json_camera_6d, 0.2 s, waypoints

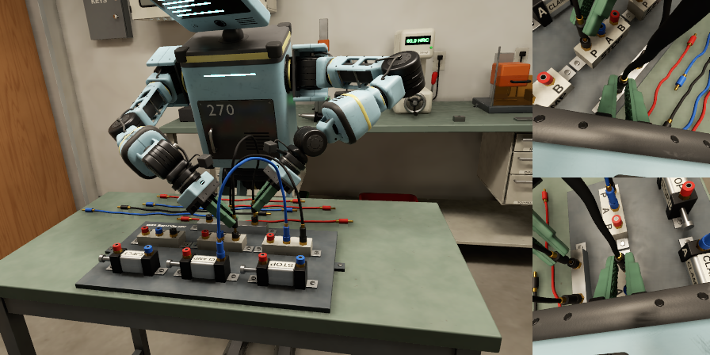R -82 98 889, 74 67 8, -22 35 -91, 12. L -23 68 967, -64 77 5, -29 -31 91, 12. Base. Camera 478, -6 -94 -34
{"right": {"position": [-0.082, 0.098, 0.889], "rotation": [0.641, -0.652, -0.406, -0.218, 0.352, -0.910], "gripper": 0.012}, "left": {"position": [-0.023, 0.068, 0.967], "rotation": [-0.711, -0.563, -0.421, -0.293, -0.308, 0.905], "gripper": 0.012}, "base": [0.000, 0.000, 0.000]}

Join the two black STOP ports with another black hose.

{"right": {"position": [-0.083, 0.106, 0.891], "rotation": [0.641, -0.651, -0.406, -0.218, 0.352, -0.910], "gripper": 0.000}, "left": {"position": [-0.022, 0.075, 0.969], "rotation": [-0.711, -0.563, -0.421, -0.293, -0.308, 0.905], "gripper": 0.000}, "base": [0.000, 0.000, 0.000]}
